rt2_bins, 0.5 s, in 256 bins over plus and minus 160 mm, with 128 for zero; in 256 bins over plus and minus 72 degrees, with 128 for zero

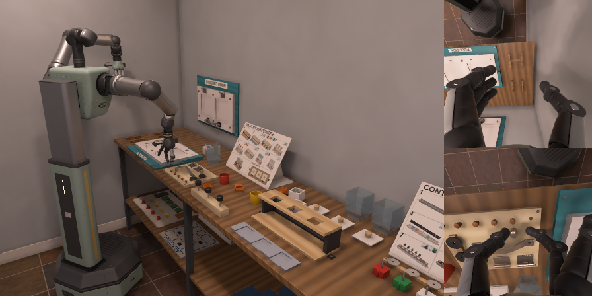R 178 -485 904, 1 1 -100, 52 85 1, 26, tips 0 -23 145, 23 103 129, 0 21 147, -23 101 131. L 576 191 1279, -1 0 -100, 63 77 -1, 76, tips 0 48 145, 23 -46 147, 0 -46 146, -23 -46 147. Base. Camera -1396 -1560 1619, 86 40 -32, 42 -91 0

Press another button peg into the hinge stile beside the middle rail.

0 124 122 119 128 128 128 201 128 128 128 128 128 128 128 128 128 128 128 128 129 128 128 128 128 128 100 128 128 128 128 128 128 128 128 128 128 128 128 128 128 128
